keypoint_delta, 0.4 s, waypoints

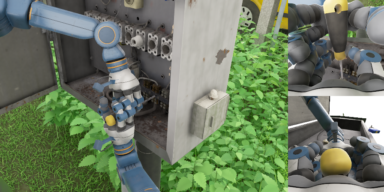R -87 399 633, -22 -95 23, 68 -32 -66, 53, tips 0 -38 116, 15 36 117, -13 37 117. L -41 422 661, 25 94 -23, -63 34 70, 20, tips 0 29 115, 15 -16 117, -15 -13 119. Camera 543, 0 50 86, 100 -1 0

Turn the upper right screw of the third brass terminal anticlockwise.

R502499501507496491489503509t500514502i499496503m498496504 L499500499510495489491505510t500479489i499517489m501522483
